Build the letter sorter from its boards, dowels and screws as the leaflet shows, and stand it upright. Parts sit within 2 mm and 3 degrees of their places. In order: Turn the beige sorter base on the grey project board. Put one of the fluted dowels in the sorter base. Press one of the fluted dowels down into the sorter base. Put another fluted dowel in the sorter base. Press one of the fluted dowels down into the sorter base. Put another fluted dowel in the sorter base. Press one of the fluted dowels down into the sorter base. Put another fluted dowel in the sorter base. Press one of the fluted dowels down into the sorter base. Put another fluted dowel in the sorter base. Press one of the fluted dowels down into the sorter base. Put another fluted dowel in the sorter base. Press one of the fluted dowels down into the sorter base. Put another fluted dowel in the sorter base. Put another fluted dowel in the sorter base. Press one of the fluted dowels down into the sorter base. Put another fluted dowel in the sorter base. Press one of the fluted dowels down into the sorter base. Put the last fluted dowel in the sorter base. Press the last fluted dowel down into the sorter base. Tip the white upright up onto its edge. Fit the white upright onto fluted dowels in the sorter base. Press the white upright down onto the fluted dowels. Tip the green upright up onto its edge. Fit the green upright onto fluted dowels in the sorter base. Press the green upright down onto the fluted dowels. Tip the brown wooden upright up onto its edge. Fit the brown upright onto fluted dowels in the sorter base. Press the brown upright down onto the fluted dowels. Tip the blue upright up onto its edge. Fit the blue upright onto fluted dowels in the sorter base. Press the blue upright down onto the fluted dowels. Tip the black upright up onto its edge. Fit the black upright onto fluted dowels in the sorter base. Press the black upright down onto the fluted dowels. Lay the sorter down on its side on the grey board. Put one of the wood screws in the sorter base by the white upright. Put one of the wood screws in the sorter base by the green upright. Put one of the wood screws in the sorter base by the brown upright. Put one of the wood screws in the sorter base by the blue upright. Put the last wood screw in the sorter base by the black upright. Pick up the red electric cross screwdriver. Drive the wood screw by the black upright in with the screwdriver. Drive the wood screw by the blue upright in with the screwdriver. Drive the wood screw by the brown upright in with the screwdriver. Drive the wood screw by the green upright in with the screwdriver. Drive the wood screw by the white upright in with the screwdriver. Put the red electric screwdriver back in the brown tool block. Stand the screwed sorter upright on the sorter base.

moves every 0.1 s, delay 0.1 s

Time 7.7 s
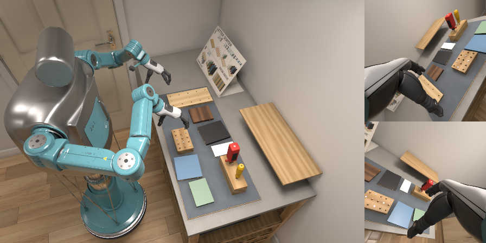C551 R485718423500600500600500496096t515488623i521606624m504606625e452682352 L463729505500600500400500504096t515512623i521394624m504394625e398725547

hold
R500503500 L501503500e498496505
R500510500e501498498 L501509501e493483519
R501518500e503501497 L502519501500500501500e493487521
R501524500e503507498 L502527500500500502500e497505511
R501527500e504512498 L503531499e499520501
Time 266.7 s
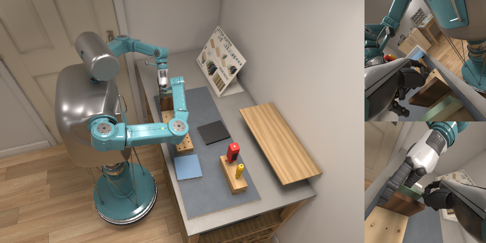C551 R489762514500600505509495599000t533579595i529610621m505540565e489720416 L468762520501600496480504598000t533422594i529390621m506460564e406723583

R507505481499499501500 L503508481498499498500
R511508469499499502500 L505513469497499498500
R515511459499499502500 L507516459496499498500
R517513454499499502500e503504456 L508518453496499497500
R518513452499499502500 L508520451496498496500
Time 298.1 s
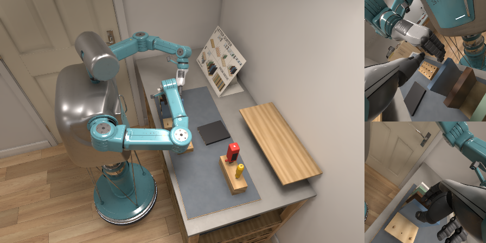C551 R472752494500600500481500598030t515525624i521570625m504570626e493716401 L492753510501600500509500600028t559398575i527359599m505351606e437710570

Lt490515516i502522517m500596499
Lt482519515i501525517m501593451
Lt480515509m502552442
Li500511505
Lt494502499
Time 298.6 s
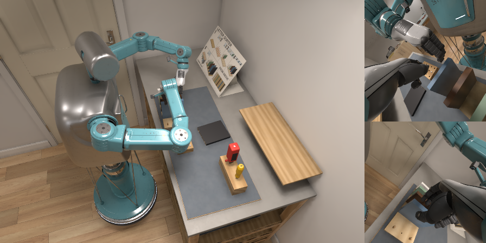C551 R472752494500600500481500598030t515525624i521570625m504570626e493716401 L492753510501600500509500600000t536418594i529387620m506460573e437710570

Lt498503501m500500494
Lt499503501m500499495
Rt515505500i500511501m500504501
Rt540525492i502536497m500526504
Rt549544477i504558484m500558495
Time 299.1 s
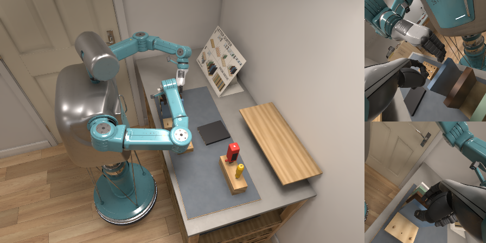C551 R472752494500600500481500598032t525528625i522577626m504573627e493716401 L492753510501600500509500600000t533422595i529390621m506460564e437710570

Rt534558461i504553477m500570479
Rt500558456i503534477
Rt487538470i502516486m501525481
Rt490515489i501504496m501505495
Rt496501501i501496504m500492507
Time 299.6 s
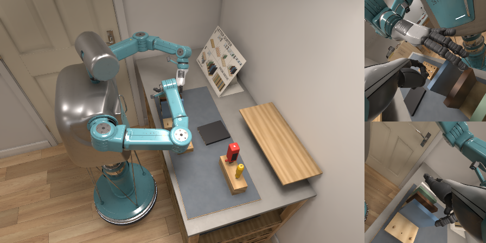C551 R472752494500600500481500598029t560602575i527641600m504650606e493716402 L492753510501600500509500600000t533422595i529390621m506460564e437710570

Rt497492511i502489510m500448522
Rt489485516i502479516m500404499
Rt480481515i501475516m501407451
Rt480485509m502448442
Rt485494502
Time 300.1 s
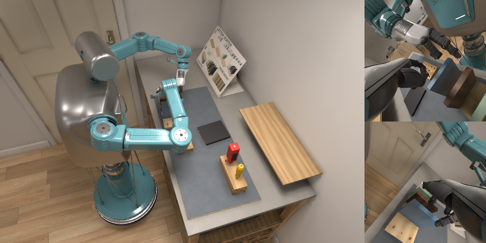C551 R472752494500600500481500598000t543585593i529616619m505542588e493716401 L492753510501600500509500600000t533422595i529390621m506460564e437710570

Rt494497501i500497501
Rt499497501m500500494
R501501500t500496501m500501495 L501501500
R505503496500502500500t500497500 L504503500500497500500
R511505490500505501500t499499500 L508506500500494500500
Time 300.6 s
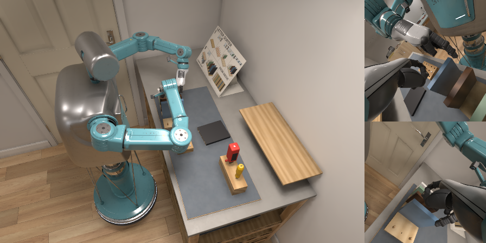C551 R473753494500600500481500598000t533579594i528610621m505540564e493716401 L492753510501600500509500600000t533422595i529390621m506460564e437710569

R521509482500508501500e500502476 L514511499500490500500
R530512476501512501500 L520516499500486500500
R535515471501514501500 L524519499500483500500
R537516468501515502500 L525520499500482500500
R538516467501515502500 L526520499500482500500
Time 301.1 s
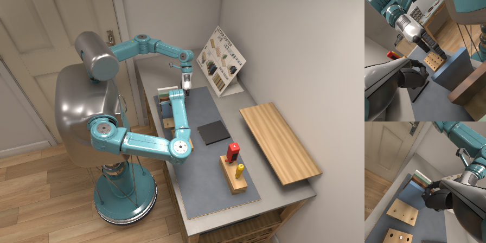C551 R486759483498600502500498600000t533578594i529610621m505540564e492718388 L502760509500600500485500599000t533422595i529390621m506460564e439713567

R538516467501515501500 L526520499500482499500
R538516467501515501500 L526520499500481499500e507504493
R537515467501515501500 L526520499500481499500
R537515467500515501500e491500476 L526520499500482499500
R536515468500515502500 L526520499500482499500
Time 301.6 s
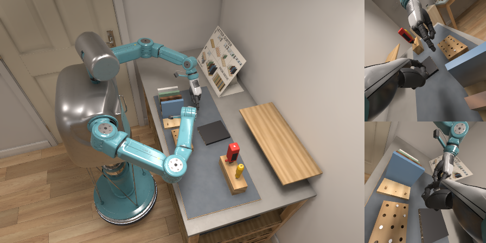C551 R506767465496600504528497596000t533578594i529610621m505540564e487722371 L516771509500600500453500588000t533422595i529390621m506460564e443716563

R536516474501515502500 L526520500500481500500
R535517481501516501500 L526520499500481500500
R535518489501517501500 L526521499500482499500
R535518494501517501500 L525520499500482499500
R535518495501518501500 L524520499500483499500
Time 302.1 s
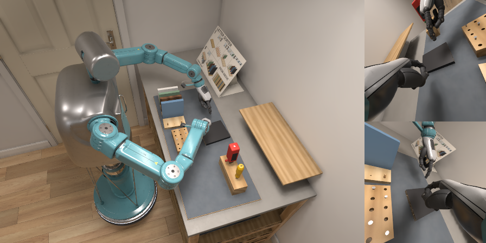C551 R525776455494600507555497584000t533578594i529610621m505540564e484724365 L529782508499600500427500568000t533422595i529390621m506460564e448720555

R535518495501518501500 L522520499500484499500
R535519494501518501500 L516518499500488499500
R535519493501518501500 L511516499500493499500
R534518493501517501500 L505512500501497500500
R530518493501515501500e504504516 L502508500
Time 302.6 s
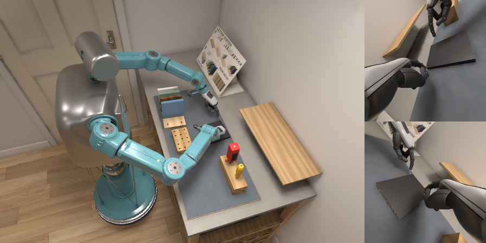C551 R544785451494599511579498562000t533578594i529610621m505540564e485729372 L538791508500600499414500551000t533422595i529390621m506460564e453724545

R521517495501511500500 L500504500
R514515498500507500500
R506512499500503500500 L500500500
R502507500
hold
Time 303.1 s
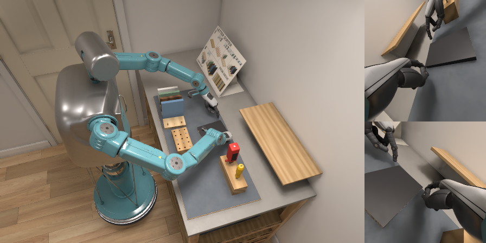C551 R552793449494599513587499550000t533578594i529610621m505540564e486732378 L538793508500600500414500550000t533422595i529390621m506460564e453725543

hold
R500500501
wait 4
R500499500 L500499500
hold
hold
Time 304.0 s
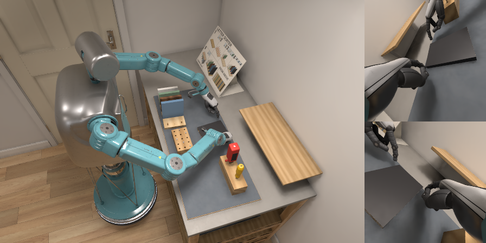C551 R552794449495599513587498550000t533578594i529610621m505540564e486732378 L538793508500600500414500550000t533422595i529390621m506460564e453725543

hold
R500501500 L500502500
R500503500 L500504500
R499507501 L501506500
R499509501 L501508500499500499500
R500509501500501500500 L500510499
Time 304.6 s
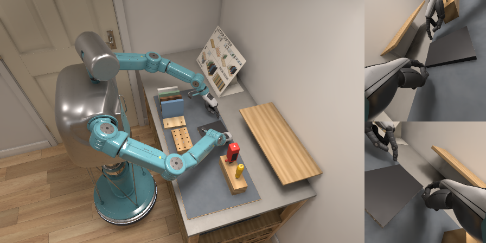C551 R552795449495599513587498550000t533578594i529610621m505540564e486733379 L538794508500600500414500550000t533422595i529390621m506460564e453726543

R500508500 L500510500
R500507500 L500507500
R500505499 L500505500
hold
R500501500
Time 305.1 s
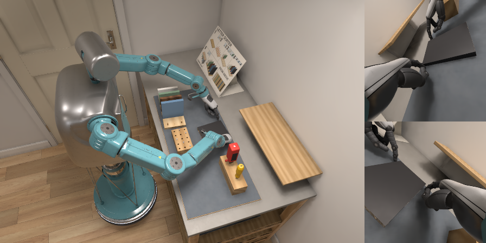C551 R552799450495599513587498549000t533578594i529610621m505540564e485734380 L538798508501600499414501550000t533422595i529390621m506460564e453729541

hold
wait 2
R499500504 L501500497
R497499507 L502500494
R497500506 L503500494
R499500504 L502500496
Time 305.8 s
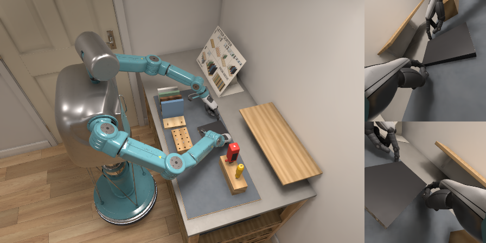C551 R551799451495599513587498549000t533578594i529610621m505540564e485735381 L539798506501600499414501550000t533422595i529390621m506460564e453729540

hold
R499499501i501500501 L500499498
R499495501 L500495498
R499490500i502500500 L499490498e502490505
R499483500i503500500 L499483498500500500500e501486509
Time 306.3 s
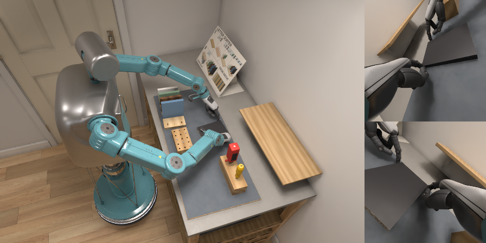C551 R551798452495599513587498549000t533578594i527610622m505540564e485735381 L539798505500600499413501550000t533422595i528393622m506460564e454729539

R498478500 L499478499i502497499
R497476500i504501499 L498476498i502496499
R496475500i503500499 L497474498
R495475499i504502499 L495474497i502495498
R493476498 L493475496i502494498
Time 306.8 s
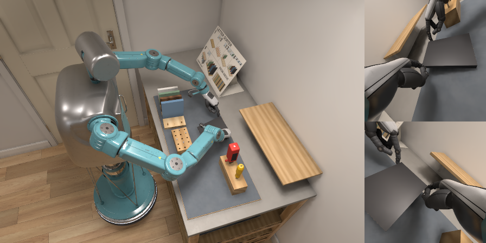C551 R550788451495599513587498548000t533578594i528608622m505540564e486730377 L538787505500600500413500550000t533422595i528393622m506460564e454721545

R491477498i503503499 L491477495i502493498
R489477498i503502499e500488488 L490478494i502493497
R487479497 L488479494
R486481497 L487480493i503494497
R484482495i504502499 L485482492
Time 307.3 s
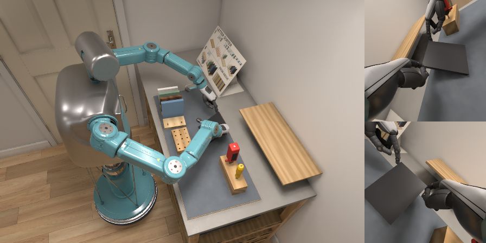C551 R545776449495599513588498548000t533578594i528610622m505540564e486725371 L533775503500600500413500550000t533422595i528392622m506460564e451715552

R481483495 L482483491i503494497e494486512
R478486494 L479485490
R477488493 L478486489i503494497
R476491493i505501499 L477489489i503494498
R475493493 L477492489
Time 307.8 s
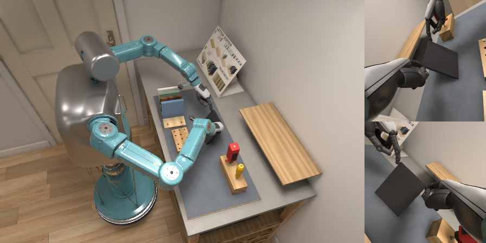C551 R536768446495599513588498548000t533578594i528611621m505540564e483722362 L524767500501600500413500550000t533422595i528391621m506460564e448709558

R475496491 L476496490i501499500
R477497490i498499500 L477497491i498504502
R481498492i496499501 L481498493
R486500494 L485499495i498503501
R489501496 L489501496
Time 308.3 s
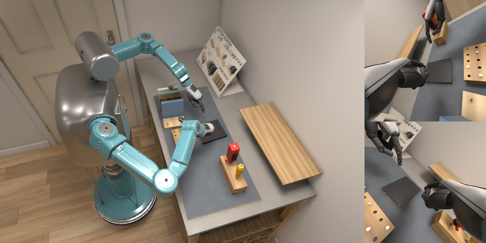C551 R523765442495599513587498549000t533578594i531610621m505540564e478721354 L512765495501600500413501550000t533422595i529389621m506460564e444708563

R492501497 L492501496e499497502
R496500498e499496497
hold
L500499500
hold
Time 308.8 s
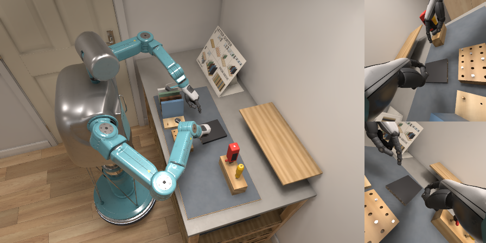C551 R520765440495599513587498549000t533578594i529610621m505540564e477720352 L508765493501600500413501550000t533422595i529390621m506460564e443707564

hold
L500500501
R500500499
R501500498 L499500502
R501500497 L499500502
L499500502
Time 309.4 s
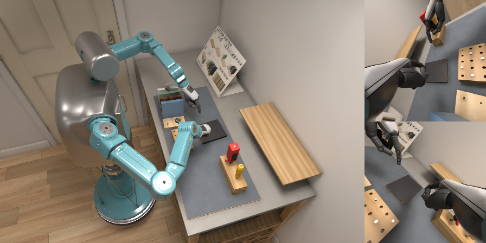C551 R520766440495599513587498549000t533578594i529610621m505540564e477720352 L508765494500600500413501550000t533422595i529390621m506460564e443707564

R500500498 L499500502
R501500498 L499500503
R501500498 L499500503
R501500497 L499500503
R502500496 L499500503
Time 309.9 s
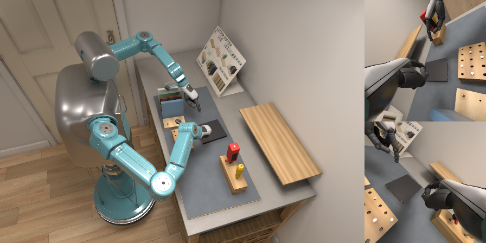C551 R521766439495599513587498549000t533578594i529610621m505540564e476720351 L508765495500600500413501550000t533422595i529390621m506460564e442707565

R503499494 L498499506
R503496492 L497496508
R502487493 L497487507
R502478495 L498478505
R501475497 L499475503
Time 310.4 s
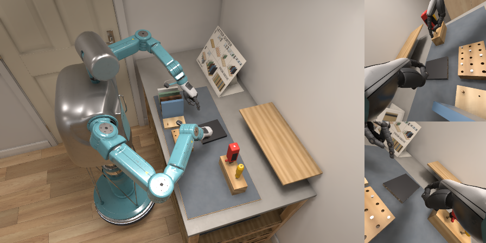C551 R522763435495599513587498549000t533578594i529610621m505540564e475719349 L507762498501600500413501550000t533422595i529390621m506460564e440706567

R501478498 L499478502
R501486499 L499486501
hold
hold
hold
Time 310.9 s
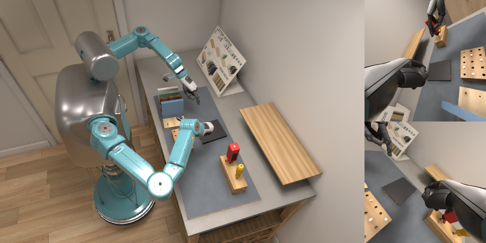C551 R522754434495599513587498549000t533578594i529610621m505540564e476715349 L506753499501600500413501550000t533422595i529390621m506460564e439701568

Lt500502502m500500501
Lt499515515i498501501m500503511
Lt494547530i495503502m499490540
Lt489572527i494504503m499459556
Lt487570512i495503502m498435545
Lt488546499m499446519
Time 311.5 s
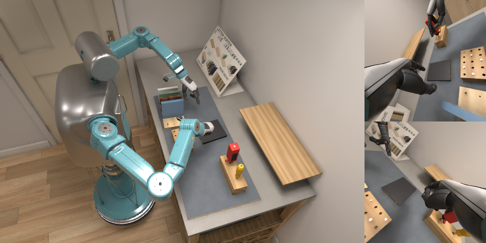C551 R522754434495599513587498549000t533578594i529610621m505540564e476715349 L506754499500600500414501550048t525478627i523392623m504437617e439701568

Lt492523496
Lt496509498m500490499
hold
hold
Rt500497504i499499500m500500501
Rt498479520i497498501m500499516 Lm500499500
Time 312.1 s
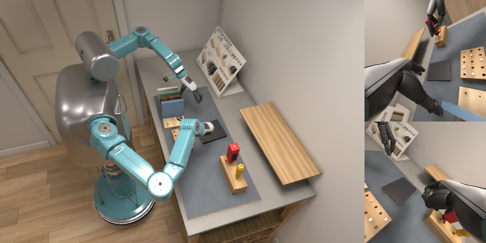C551 R522754434495599513587498549000t533578594i529610621m505540564e476715349 L506754499500600500414501550096t515512623i521394624m504394625e439701568

Rt492450531i495497502m499516546
Rt488426524i494497502m499544556
Rt485433509i495497502m499563540
Rt489457498m499551515
Rt494480496
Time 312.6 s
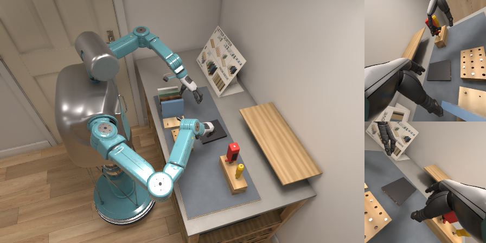C551 R522754434495599513587498549071t521508627i522607624m504579624e476715349 L506754499500600500414501550096t515512623i521394624m504394625e439701568

Rm500509499
hold
Lt509495502i500496499m500499500
Lt537474501i502485493m500489498
Lt557443487i503476486m500473493
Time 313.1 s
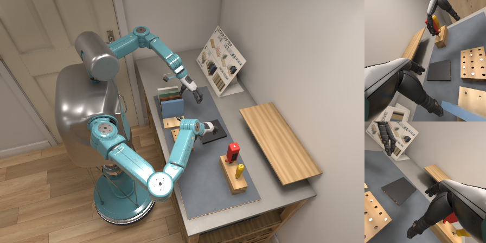C551 R522754434495599513587498549096t515488623i521606624m504606625e476715349 L506754499500600500414501550096t517511624i521393624m504393625e439701568

Lt547419466i504471479m501466486
Lt508414453i504477479m501473485
Lt482439464m500485489
Lt483471481i501493492m500491492
Lt489490495i501500500m500499498
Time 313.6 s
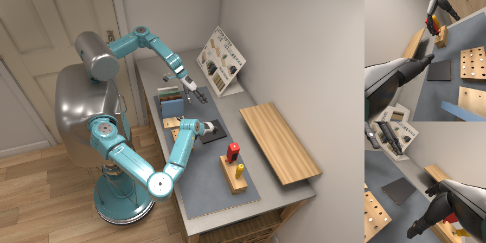C551 R522754434495599513587498549096t515488623i521606624m504606625e476715349 L506753499500600500413501550035t569408581i526361602m504354609e439701568

Lt494502506i502505504m500534518
Lt490511514i502517513m501588509
Lt482518516i502520514m501601464
Lt475516511i501520511m501565439
Lt479509504i501510504
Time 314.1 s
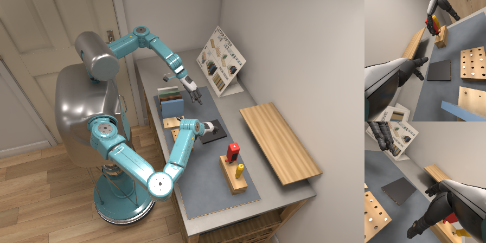C551 R522754434495599513587498549096t515488623i521606624m504606625e476715349 L506754499500600500414501550000t554412590i528379617m505441612e439701568

Lt487506500i500508503m500501483
Lt491506499i501500499m500500495
Lt497508495i501498498
Rt509505502i501504498m500502500 Lt496507497m500500499
Rt539530500i502512494m500512498 Lt499502500
